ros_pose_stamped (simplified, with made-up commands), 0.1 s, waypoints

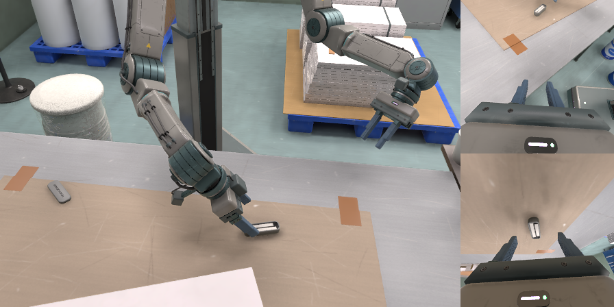R 683 -423 58, 28 49 -82, -86 50 0, 84. L 701 -2 75, -1 -71 -71, -100 1 1, 37. Camera 1121 -833 754, -59 48 -65, 63 78 1
right_pose: {position: {x: 0.6827, y: -0.4227, z: 0.0576}, orientation: {x: -0.475, y: 0.828, z: 0.150, w: 0.257}}
right_gripper: {position: 0.0843}
left_pose: {position: {x: 0.7006, y: -0.0020, z: 0.0751}, orientation: {x: 0.652, y: -0.655, z: 0.268, w: 0.274}}
left_gripper: {position: 0.0374}

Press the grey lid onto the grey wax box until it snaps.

right_pose: {position: {x: 0.6285, y: -0.4618, z: 0.0888}, orientation: {x: -0.487, y: 0.856, z: 0.083, w: 0.150}}
right_gripper: {position: 0.1100}
left_pose: {position: {x: 0.7007, y: -0.0014, z: 0.0754}, orientation: {x: 0.652, y: -0.656, z: 0.272, w: 0.267}}
